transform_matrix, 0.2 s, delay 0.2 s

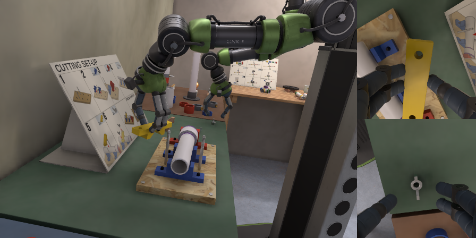R 239 -288 833, 2 -10 -99, 93 -37 6, 49, tips 0 -34 146, 12 33 147, -12 33 147. L 583 88 909, -4 7 -100, 61 -79 -8, 24, tips 0 20 145, 12 -20 147, -12 -20 146. Base. Camera 675 716 1135, -25 -92 -31, -97 22 11
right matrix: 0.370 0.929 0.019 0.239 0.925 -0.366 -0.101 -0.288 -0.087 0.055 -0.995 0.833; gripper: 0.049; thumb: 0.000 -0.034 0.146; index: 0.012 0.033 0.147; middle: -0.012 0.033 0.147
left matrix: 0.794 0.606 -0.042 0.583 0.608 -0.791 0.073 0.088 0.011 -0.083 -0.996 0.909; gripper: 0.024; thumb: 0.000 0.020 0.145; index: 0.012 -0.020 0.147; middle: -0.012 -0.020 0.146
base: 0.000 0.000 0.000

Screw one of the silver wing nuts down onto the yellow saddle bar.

right matrix: 0.370 0.929 0.019 0.239 0.925 -0.366 -0.100 -0.288 -0.086 0.055 -0.995 0.833; thumb: 0.000 -0.033 0.146; index: 0.012 0.032 0.147
left matrix: 0.963 0.268 -0.017 0.571 0.268 -0.960 0.083 0.092 0.006 -0.084 -0.996 0.952; gripper: 0.009; thumb: 0.000 0.006 0.139; index: 0.012 -0.007 0.142; middle: -0.012 -0.007 0.142
